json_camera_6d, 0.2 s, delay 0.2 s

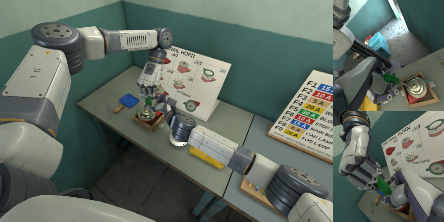R -73 -37 681, -87 -8 49, 40 -68 61, 22, tips 15 21 124, 15 73 126, 6 43 74, -10 41 65, -22 39 58. L -78 -65 650, 0 67 74, 44 -67 60, 11, tips 15 -28 124, 16 -64 125, 6 -44 70, -10 -40 62, -21 -39 55. Base. Head 24 48. Camera 646, 0 -67 -74
{"right": {"position": [-0.073, -0.037, 0.681], "rotation": [-0.285, -0.729, -0.623, 0.401, -0.680, 0.613], "gripper": 0.022, "thumb": [0.015, 0.021, 0.124], "index": [0.015, 0.073, 0.126], "middle": [0.006, 0.043, 0.074], "ring": [-0.010, 0.041, 0.065], "little": [-0.022, 0.039, 0.058]}, "left": {"position": [-0.078, -0.065, 0.650], "rotation": [-0.900, -0.321, 0.295, 0.436, -0.666, 0.605], "gripper": 0.011, "thumb": [0.015, -0.028, 0.124], "index": [0.016, -0.064, 0.125], "middle": [0.006, -0.044, 0.070], "ring": [-0.010, -0.040, 0.062], "little": [-0.021, -0.039, 0.055]}, "base": [0.000, 0.000, 0.000], "head": [0.420, 0.838]}

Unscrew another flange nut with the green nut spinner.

{"right": {"position": [-0.073, -0.037, 0.681], "rotation": [-0.285, -0.729, -0.623, 0.401, -0.681, 0.613], "gripper": 0.022, "thumb": [0.015, 0.020, 0.124], "index": [0.015, 0.073, 0.125], "middle": [0.006, 0.043, 0.074], "ring": [-0.010, 0.040, 0.066], "little": [-0.021, 0.039, 0.060]}, "left": {"position": [-0.078, -0.066, 0.650], "rotation": [-0.950, -0.230, 0.209, 0.311, -0.709, 0.633], "gripper": 0.000, "thumb": [0.016, -0.040, 0.121], "index": [0.017, -0.052, 0.122], "middle": [0.006, -0.044, 0.065], "ring": [-0.010, -0.041, 0.057], "little": [-0.021, -0.040, 0.052]}, "base": [0.000, 0.000, 0.000], "head": [0.418, 0.837]}
